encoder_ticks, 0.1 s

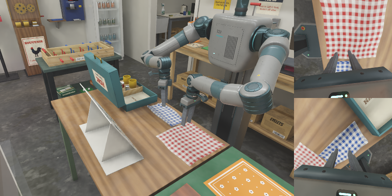R joints 47 37 -65 127 -119 100 128, 440 -131 876, -1 10 -99, -77 -64 -6, 42. L joints 73 28 -104 124 -119 80 21, 437 74 851, 7 -4 -100, 98 18 6, 42. Torso joints 782. Base. Camera 1138 752 1526, -47 -74 -48, -85 53 2
2579,2469,1303,3487,699,3182,3508,42,2882,2369,865,3462,693,2955,2287,42,782,0,0,2048

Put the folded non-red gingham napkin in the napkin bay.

2613,2436,1284,3442,729,3180,3386,42,2895,2447,869,3409,725,2902,2166,42,782,0,0,2048
